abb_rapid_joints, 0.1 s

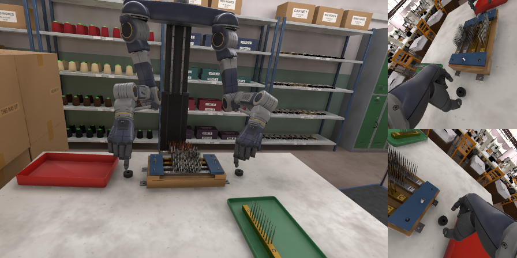R joints -52 17 64 93 -6 -64 -15, 513 -194 64, 0 0 -100, 100 1 0, 34, tips 15 13 124, 15 80 125, 7 44 74, -10 40 66, -21 39 60. L joints 39 21 -34 82 39 -75 -50, 508 206 64, 0 0 -100, -72 70 0, 34, tips 15 -13 124, 15 -80 125, 6 -44 75, -10 -40 66, -21 -39 60. Torso joints 710. Base. Camera 1179 -99 417, -93 17 -33, 15 99 8
T_ROB_R: MoveAbsJ [-51.7,16.9,63.6,92.5,-5.7,-64.0,-15.5], vmax, fine, tool0;
T_ROB_R: g_MoveTo 33.8;
T_ROB_R: Set_thumb [15.1,13.2,124.2];
T_ROB_R: Set_index [15.2,80.2,125.5];
T_ROB_R: Set_middle [6.6,43.7,73.9];
T_ROB_R: Set_ring [-9.6,39.9,65.5];
T_ROB_R: Set_little [-21.2,39.4,59.9];
T_ROB_L: MoveAbsJ [38.8,20.7,-34.1,82.2,39.3,-74.8,-50.3], vmax, fine, tool0;
T_ROB_L: g_MoveTo 33.5;
T_ROB_L: Set_thumb [15.0,-13.3,124.4];
T_ROB_L: Set_index [14.6,-80.1,125.1];
T_ROB_L: Set_middle [6.4,-43.5,74.6];
T_ROB_L: Set_ring [-9.9,-40.2,65.8];
T_ROB_L: Set_little [-21.4,-39.3,59.8];
Set_torso [710.3];
Set_base [0.0,0.0,0.0];

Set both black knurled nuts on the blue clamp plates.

T_ROB_R: MoveAbsJ [-51.7,16.7,63.6,92.1,-5.6,-63.5,-15.4], vmax, fine, tool0;
T_ROB_R: g_MoveTo 33.1;
T_ROB_R: Set_thumb [15.2,14.2,124.2];
T_ROB_R: Set_index [15.3,79.3,125.5];
T_ROB_R: Set_middle [6.6,43.7,73.6];
T_ROB_R: Set_ring [-9.6,39.9,65.3];
T_ROB_R: Set_little [-21.2,39.6,59.5];
T_ROB_L: MoveAbsJ [38.7,20.6,-34.1,81.7,39.4,-74.4,-50.6], vmax, fine, tool0;
T_ROB_L: g_MoveTo 33.3;
T_ROB_L: Set_thumb [15.2,-13.8,124.4];
T_ROB_L: Set_index [15.1,-79.0,125.1];
T_ROB_L: Set_middle [6.4,-43.5,74.7];
T_ROB_L: Set_ring [-9.9,-40.2,66.0];
T_ROB_L: Set_little [-21.0,-39.4,59.1];
Set_base [-0.2,0.1,0.0];
